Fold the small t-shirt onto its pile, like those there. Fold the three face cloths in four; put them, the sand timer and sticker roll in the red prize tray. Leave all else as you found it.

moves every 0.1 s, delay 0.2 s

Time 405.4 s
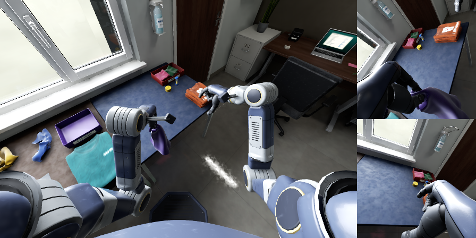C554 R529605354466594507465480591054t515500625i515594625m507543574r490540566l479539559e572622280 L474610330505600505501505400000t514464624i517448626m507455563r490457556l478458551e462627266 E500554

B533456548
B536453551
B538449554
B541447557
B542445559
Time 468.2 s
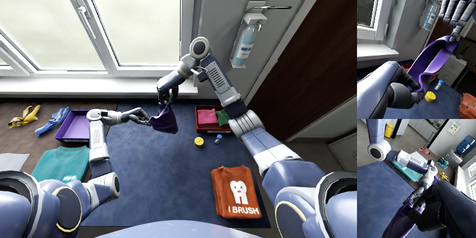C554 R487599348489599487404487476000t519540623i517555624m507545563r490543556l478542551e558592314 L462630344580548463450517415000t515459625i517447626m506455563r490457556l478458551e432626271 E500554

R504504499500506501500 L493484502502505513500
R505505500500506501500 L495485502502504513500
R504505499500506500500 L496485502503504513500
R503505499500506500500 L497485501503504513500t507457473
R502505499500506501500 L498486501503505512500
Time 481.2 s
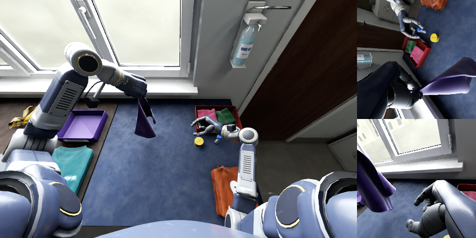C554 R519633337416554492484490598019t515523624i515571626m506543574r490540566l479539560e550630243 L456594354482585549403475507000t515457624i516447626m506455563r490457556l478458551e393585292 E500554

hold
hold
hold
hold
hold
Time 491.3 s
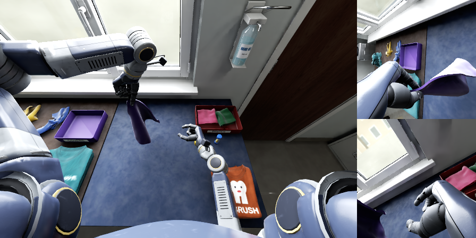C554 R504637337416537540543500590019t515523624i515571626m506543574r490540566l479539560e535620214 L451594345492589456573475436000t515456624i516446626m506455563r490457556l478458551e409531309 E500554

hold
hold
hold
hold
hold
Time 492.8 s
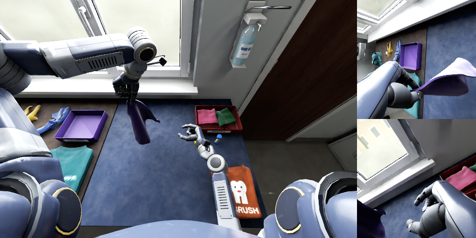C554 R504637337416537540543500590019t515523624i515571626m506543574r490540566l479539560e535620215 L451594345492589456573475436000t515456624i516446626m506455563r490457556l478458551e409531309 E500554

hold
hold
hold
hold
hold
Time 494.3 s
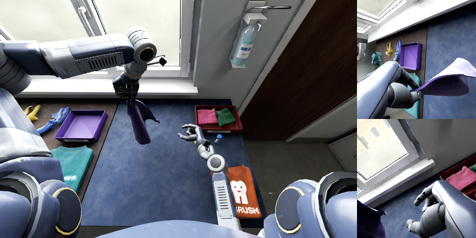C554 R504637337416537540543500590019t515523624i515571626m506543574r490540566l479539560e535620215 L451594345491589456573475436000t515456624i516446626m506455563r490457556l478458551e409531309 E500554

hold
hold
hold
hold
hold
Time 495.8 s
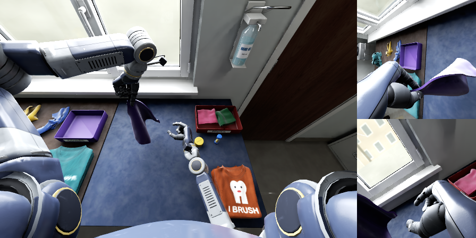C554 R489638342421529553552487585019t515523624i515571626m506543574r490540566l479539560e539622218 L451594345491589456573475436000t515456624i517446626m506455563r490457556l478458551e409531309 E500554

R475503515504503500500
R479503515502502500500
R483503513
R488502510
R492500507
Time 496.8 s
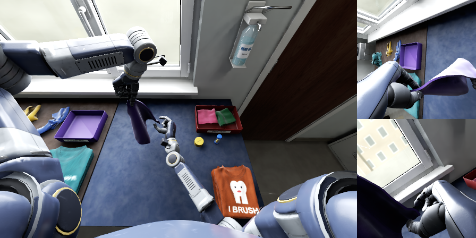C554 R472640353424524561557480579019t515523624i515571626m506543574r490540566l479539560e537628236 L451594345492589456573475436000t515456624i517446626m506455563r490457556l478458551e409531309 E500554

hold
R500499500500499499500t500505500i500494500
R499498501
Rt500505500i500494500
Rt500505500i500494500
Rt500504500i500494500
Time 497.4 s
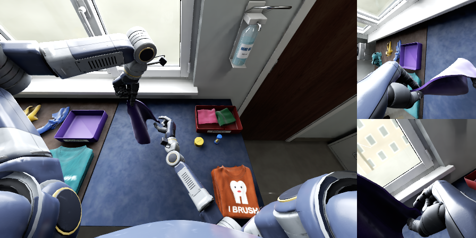C554 R471640354424525560556480580013t515527624i515566626m506543574r490540566l479539560e536627237 L451594345492589456573475436000t515456624i517446626m506455563r490457556l478458551e409531309 E500554

Rt500504500i500494500
Rt500505500i501494500
Ri501494500
Rt500505500i501494500
Rt500505500i501494499
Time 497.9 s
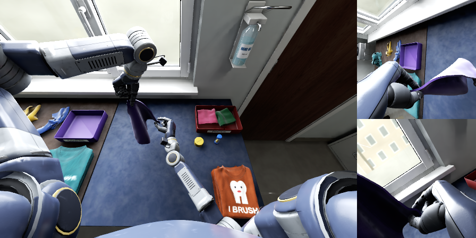C554 R471640354424525560556480580002t515533624i516558626m506543574r490540566l479539560e536627237 L451594345492589456573475436000t515456624i517446626m506455563r490457556l478458551e409531309 E500554

Rt500505500i501493499 Li510545470
Rt500506499i501493498
Rt500507499
Rt500510497i501490497
Rt503527489i505473488m500500497r500500498l500500498
Rt506541478i509459475r500500497
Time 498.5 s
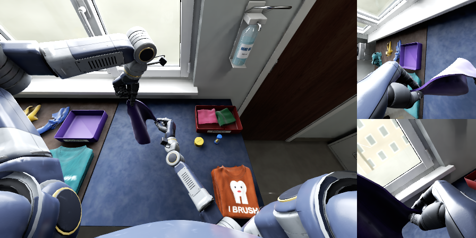C554 R471640354424525560556480580000t515536625i516554626m506543574r490540566l479539560e536627237 L451594345492589456573475436000t515456624i516446626m506455563r490457556l478458551e409531309 E500554

Rt506546473i510455470m500500497l501500497
Ri510456470m500500497r500500497
Rm500500497r500500497l501500498
Rt507545473m500500497l500500498
Rm500500497r500500497l500500498
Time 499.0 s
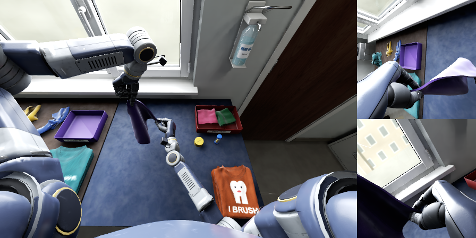C554 R471640354424525560556480580000t515538625i516553626m506543571r490540563l479540557e536627237 L451594345492589456573475436000t515456624i516446626m506455563r490457556l478458551e409531309 E500554

Ri510455469m500500497l500500498
Rm500500497r500501497l500501498
Rm500500497l500501498
Rr500501498l500501498
Rm500501498l500501498
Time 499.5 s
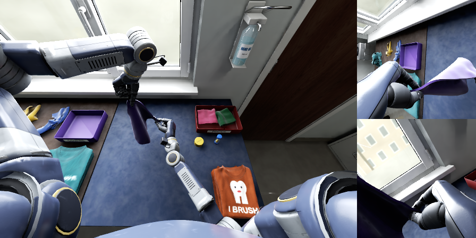C554 R471640354424525560556480580000t515538625i516554626m506543566r490540559l479540554e536627237 L451594345492589456573475436000t515456624i516446626m506455563r490457556l478458551e409531309 E500554

Rr499501498
Rm500501499l500501499
Rr499501499
Rr500502499
hold
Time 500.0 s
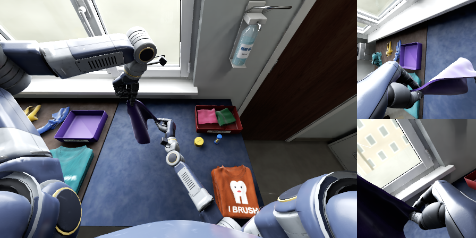C554 R471640354424525560556480580000t515538625i516554626m506544563r490541556l478542551e536627237 L451594345492589456573475436000t515456624i516446626m506455563r490457556l478458551e409531309 E500554

hold
hold
hold
Re493498497
Re486495493
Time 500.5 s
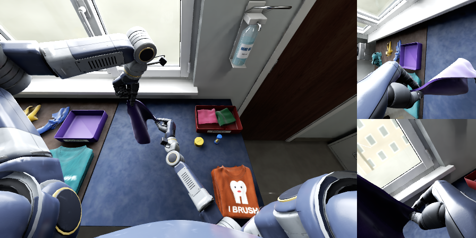C554 R471640354424525560556480580000t515538625i516554626m506545563r490543556l478542551e536627237 L451594345492589456573475436000t515456624i516446626m506455563r490457556l478458551e409531309 E500554

Re483494492
Re484494493
Re485494494
Re486494496
Re488494496
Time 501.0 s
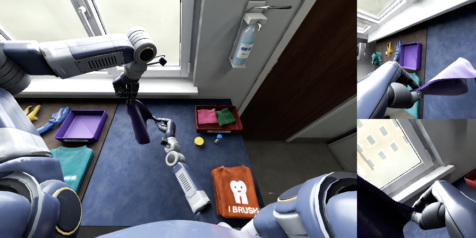C554 R471640354424525560556480580000t515538625i516554626m506545563r490543556l478542551e529625233 L451594345492589456573475436000t515456624i516446626m506455563r490457556l478458551e409531309 E500554

Re488494497
Re489495497
Re489495498
Re489494498
Re489494498
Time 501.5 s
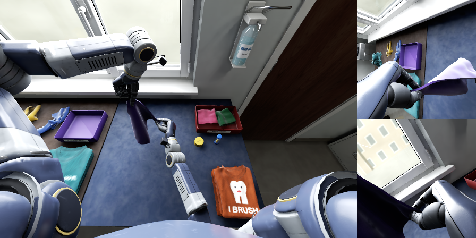C554 R471640354424525560556480580000t515539625i516554626m506545563r490543556l478542551e522622231 L451594345492589456573475436000t515456624i516446626m506455563r490457556l478458551e409531309 E500554

Re489494499
Re488493499
Re487492499
Re487492500
Ri510454469e486491500
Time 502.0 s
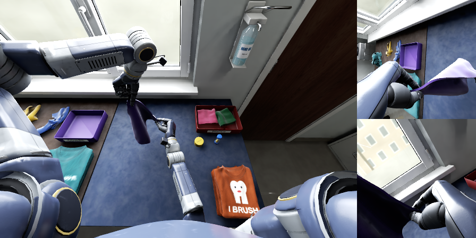C554 R471640354424524560557480580000t515539625i516554626m506545563r490543556l478542551e516618230 L451594345492589456573475436000t515456624i517446626m506455563r490457556l478458551e409531309 E500554

Re485490501
Re483489502
Re481486503
Re479484504
R501499498e481485504
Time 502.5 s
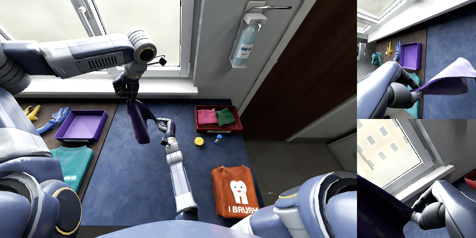C554 R471640354424525560557480580000t515539625i516554626m506545563r490543556l478542551e508613229 L451594345492589456573475436000t515456624i517446626m506455563r490457556l478458551e409531309 E500554

R505498497499499498500e494495500 L500500498501501500500
R508496496498498497500e511507493 L500500498503503500500e494505498
R513496494496497495500e530520488 L500500498504504499500
R517494493496498493500e553534488 L499500497505505498500
R501499499500500500500e500500501 L501499499500500500500
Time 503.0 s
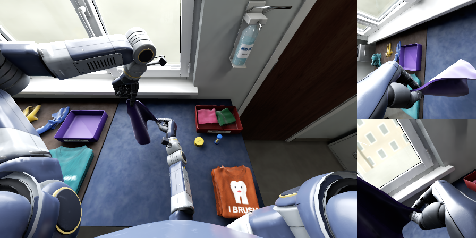C554 R473639353424527559555480581000t515539625i516554626m506545563r490543556l478542551e504609229 L451594345491590458571476434000t515456624i517446626m506455563r490457556l478458551e408532309 E500554

hold
hold
hold
hold
hold
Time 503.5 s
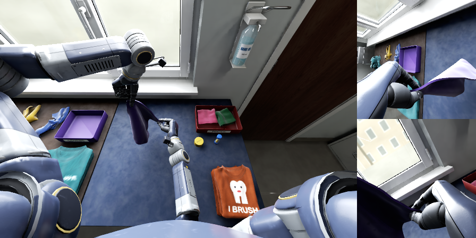C554 R475639352424530557553480582000t515539625i516555626m506545563r490543556l478542551e507612227 L450595345491591459570477432000t515456624i517446626m506455563r490457556l478458551e407533308 E500554

hold
R501500499
hold
hold
Li510545470
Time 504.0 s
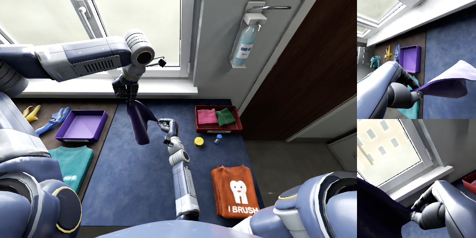C554 R474639352423530557553480582000t515539625i516555626m506545563r490543556l478542551e507612227 L450595345491591459570477432000t515456624i517446626m506455563r490457556l478458551e407533308 E500554

L502499498
hold
hold
hold
hold
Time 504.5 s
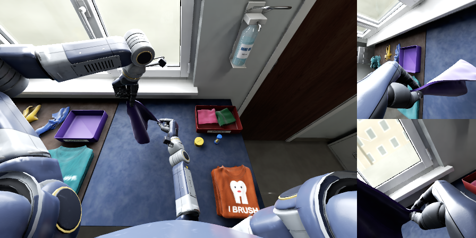C554 R475639352424530557553480582000t515539625i516555626m506545563r490543556l478542551e507611227 L450595345491591459570477432000t515456624i516446626m506455563r490457556l478458551e407533308 E500554

hold
hold
hold
Ri510454469
hold
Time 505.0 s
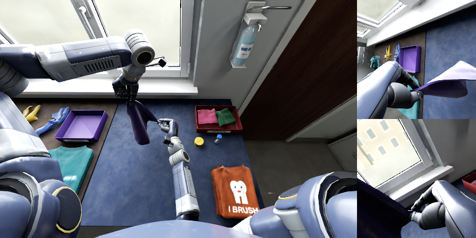C554 R475639352424530557553480582000t514539625i516555626m506545563r490543556l478542551e507611227 L450595345491591459570477432000t515456624i516446626m506455563r490457556l478458551e407533308 E500554

hold
hold
hold
hold
hold
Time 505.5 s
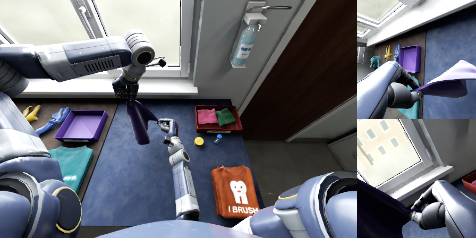C554 R475639352424530557553480582000t514539625i516555626m506545563r490543556l478542551e507611227 L450595345491591459570477432000t515456624i516446626m506455563r490457556l478458551e407533308 E500554

L502501499501501500500
L504504498501503500500e499507502
L506508498502506500500e498512503
L508512497503509499500e497516503
L510514497504511498500e496522503
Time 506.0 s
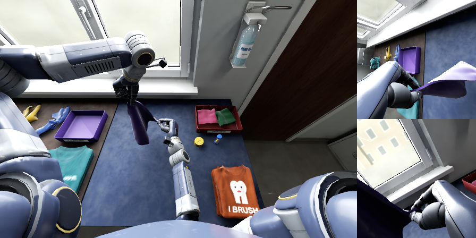C554 R475639352424530557553480582000t514539625i516555626m506545563r490543556l478542551e507611227 L451596345490591460569477431000t515456624i516446626m506455563r490457556l478458551e406534309 E500554

L512516497505513498500e496525503
L514517496506515497500e496528502
L516517496506517496500e494533500
L517516496506517496500e493539499
L517515497506518495500e495542496
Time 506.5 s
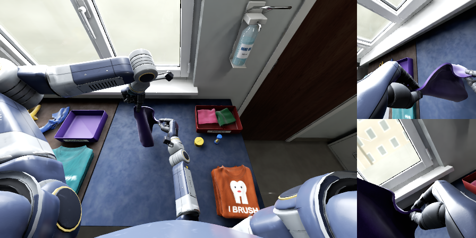C554 R475639352424530557553480582000t514539624i516555626m506545563r490543556l478542551e507612227 L456604344485594470550481416000t515456624i516446626m506455563r490457556l478458551e404546310 E500554

L517513498506518494500e494545492
L515511498506517494500e494547488
L513509499506516494500e495549484
L511506501505515493500e498551480
L509504502505513492500e501549477
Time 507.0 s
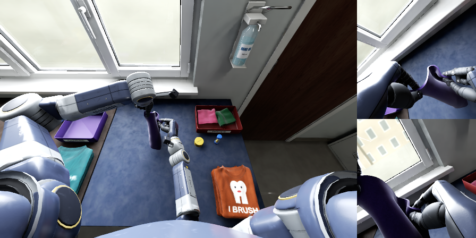C554 R474639352423530557553480582000t514539624i516555626m506545563r490543556l478542551e507612227 L465612344487598485518488402000t515456624i516446626m506455563r490457556l478458551e401569307 E500554

L506502503505512492500e504548474
L502501504504510493500e508547473
L498501505504507493500e512544471
L495501505504505492500e515541470
Rt508543474 L491501504503503492500e518538470
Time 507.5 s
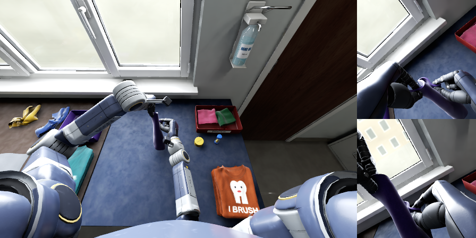C554 R475639352424530557553480582000t514539624i516555626m506545563r490543556l478542551e508612227 L469614346499600496493495400000t514456624i516446626m506455563r490457556l478458551e402595294 E500554

L487502503503501493500e521535471
L484503503503499493500e522530471
L482504502503498494500e522526472
L480504500503497494500e522522474
L481505498503496495500e521518476
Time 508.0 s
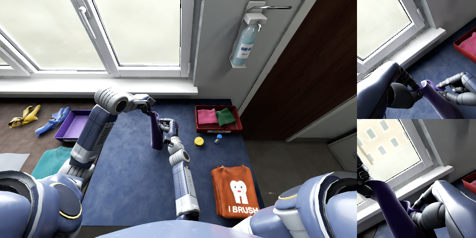C554 R475639352424530557553480582000t513539624i517555626m506545563r490543556l478542551e507612227 L463616349514599501489503401000t514456624i517447626m506455563r490457556l478458551e412615278 E500554

L482506497503496496500e520514479
L484506497502496496500e517511482
L487505496502496497500e514508485
L490503496502497498500e512506488
L492503497501497499500e509504492
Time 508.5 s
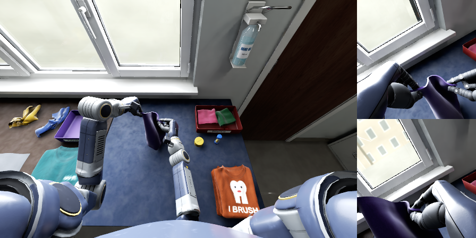C554 R475639353423530557553480582000t513540624i517555626m506545563r490543556l478542551e507612228 L453619349523597507496508400000t514456624i517447626m506455563r490457556l478458551e424625265 E500554

L496502498
L499500498
Ri510454469
hold
hold
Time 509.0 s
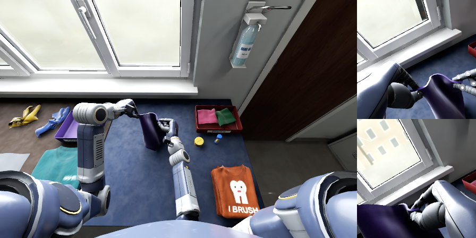C554 R475639353424530557553480582000t512540624i517554626m506545563r490543556l478542551e507612228 L449620348524597510500510400000t514456624i517447626m506455563r490457556l478458551e427627261 E500554

hold
hold
Rt511540475 L502499499
hold
Rt512537477 L502499499
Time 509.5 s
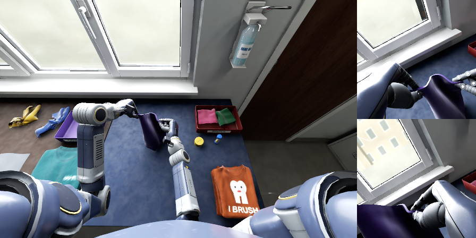C554 R475639353424530557553480582000t509545622i517552626m506545563r490543556l478542551e507612228 L449620348524597510500510400000t514456624i517447626m506455563r490457556l478458551e427627261 E500554

Ri509457470
hold
L501499499500500499500
hold
hold
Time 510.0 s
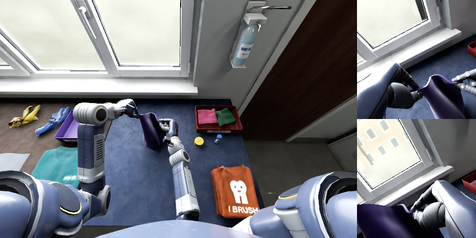C554 R475639353423530557553480582000t509545622i517552626m506545563r490543556l478542551e507612228 L449620348524597510500510400000t514456624i517447626m506455563r490457556l478458551e427627261 E500554

hold
hold
hold
hold
hold
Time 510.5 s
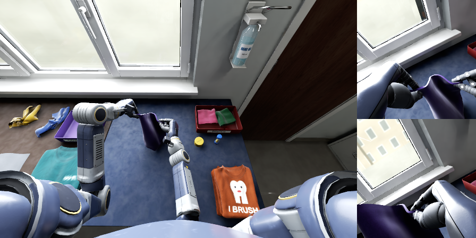C554 R475639353424530557553480582000t509545622i517552626m506545563r490543556l478542551e507612228 L449620348525596509500510400000t514456624i517447626m506455563r490457556l478458551e427627261 E500554

hold
hold
hold
Re504503500
Re513509500
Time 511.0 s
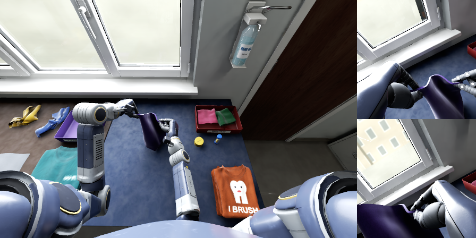C554 R475639353424530557553480582000t509545622i517552626m506545563r490543556l478542551e507612228 L449620348525596509500510400000t514456624i517447626m506455563r490457556l478458551e427627261 E500554

Re518513500
Re518512500
Re515510501
Re512508502
Re510506502
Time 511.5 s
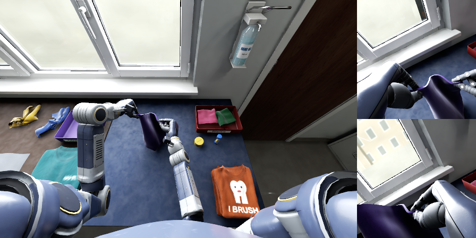C554 R475639353423530557553480582000t509545622i517552626m506545563r490543556l478542551e514616227 L449620348525596509500510400000t514456624i517447626m506455563r490457556l478458551e427627261 E500554

Re509505502
hold
Re507504502
hold
Re507504502
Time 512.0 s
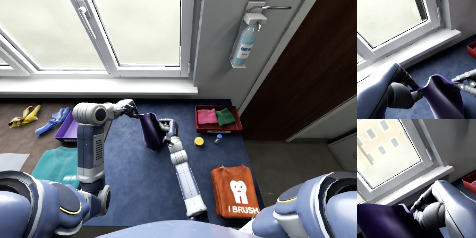C554 R474639353423530557553480582000t509545622i517552626m506545563r490543556l478542551e519619228 L449620348525596509500510400000t514456624i517447626m506455563r490457556l478458551e427627261 E500554

hold
Re506504502
hold
Re506503502
hold
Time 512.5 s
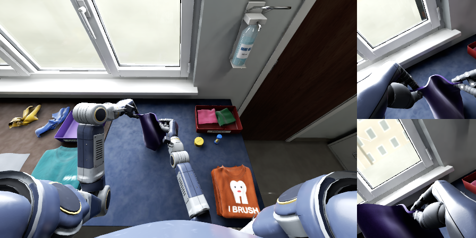C554 R474639353423530557553480582000t509545622i517551626m506545563r490543556l478542551e523621229 L449620348525596509500510400000t514456624i517447626m506455563r490457556l478458551e427627261 E500554

Re506503502
hold
hold
hold
hold
